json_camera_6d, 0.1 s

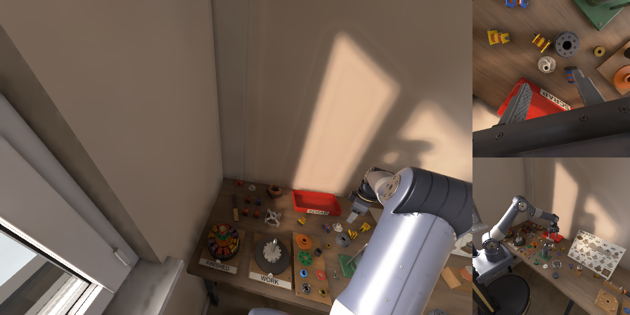R 515 254 700, 1 80 60, -70 43 -57, 63. Base. Camera 764, 0 -81 -59
{"arm": {"position": [0.515, 0.254, 0.700], "rotation": [0.717, 0.412, -0.563, -0.697, 0.432, -0.572], "gripper": 0.063}, "base": [0.000, 0.000, 0.000]}

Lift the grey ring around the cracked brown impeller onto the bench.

{"arm": {"position": [0.513, 0.245, 0.629], "rotation": [0.698, 0.422, -0.578, -0.716, 0.410, -0.565], "gripper": 0.070}, "base": [0.000, 0.000, 0.000]}
